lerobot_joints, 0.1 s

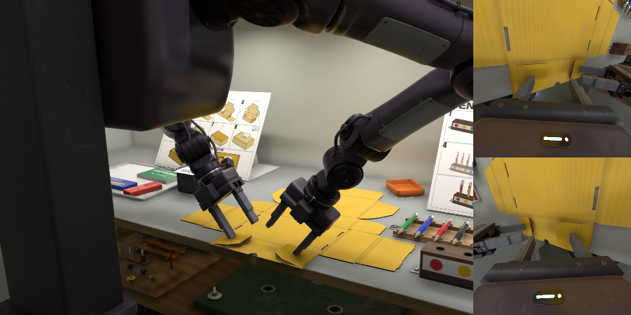R joints 59 49 -102 102 -31 1 131, 379 -57 844, 0 61 -79, 0 -79 -61, 70. L joints 59 49 -102 102 -31 1 131, 379 55 845, 0 -61 -79, 0 -79 61, 70. Torso joints 829. Base. Camera -454 -544 1264, 79 57 -25, 58 -82 -5
{"right_j1.pos": 59.1, "right_j2.pos": 49.1, "right_j3.pos": -102.4, "right_j4.pos": 101.7, "right_j5.pos": -30.8, "right_j6.pos": 1.1, "right_j7.pos": 130.8, "right_grip.pos": 64, "left_j1.pos": 59.1, "left_j2.pos": 48.8, "left_j3.pos": -102.2, "left_j4.pos": 101.9, "left_j5.pos": -31.1, "left_j6.pos": 0.7, "left_j7.pos": 131.1, "left_grip.pos": 64, "t1.pos": 828.8, "forward.pos": 0.0, "left.pos": 0.0, "turn_left.pos": 0.0}

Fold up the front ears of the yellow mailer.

{"right_j1.pos": 64.4, "right_j2.pos": 49.1, "right_j3.pos": -101.1, "right_j4.pos": 107.1, "right_j5.pos": -40.4, "right_j6.pos": -5.0, "right_j7.pos": 137.5, "right_grip.pos": 64, "left_j1.pos": 64.0, "left_j2.pos": 48.9, "left_j3.pos": -100.9, "left_j4.pos": 107.2, "left_j5.pos": -40.2, "left_j6.pos": -5.3, "left_j7.pos": 137.6, "left_grip.pos": 64, "t1.pos": 828.5, "forward.pos": 0.2, "left.pos": 0.2, "turn_left.pos": 0.0}
